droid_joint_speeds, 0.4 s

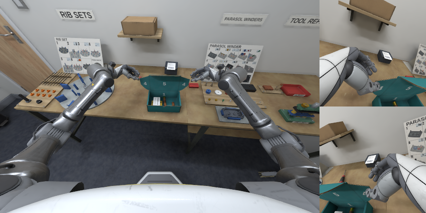R joints 27 44 -18 110 55 -51 67, 704 -215 195, 14 80 -58, 99 -17 0, 28, tips 15 28 134, 25 73 135, 7 73 135, -11 74 131. L joints 33 40 -24 107 53 -51 68, 717 147 197, 8 -81 -59, -99 -10 0, 28, tips 15 -28 134, 25 -72 135, 6 -73 135, -11 -73 131. Torso joints 694. Base. Head 0 52. Camera 131 0 621, 62 0 -79, 0 -100 0

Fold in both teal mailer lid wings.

[-0.02, -0.16, -0.09, -0.01, -0.22, 0.02, 0.07, 0.80, 0.001, 0.019, -0.005, -0.002, -0.008, -0.002, 0.000, -0.006, -0.002, 0.000, -0.014, 0.000, -0.03, -0.15, -0.08, -0.02, -0.21, 0.02, 0.06, 0.77, 0.000, -0.003, 0.000, 0.000, 0.001, 0.001, 0.000, 0.000, 0.000, 0.000, 0.001, 0.001, 0.000, 0.000, 0.000, 0.000, 0.00, 0.00]
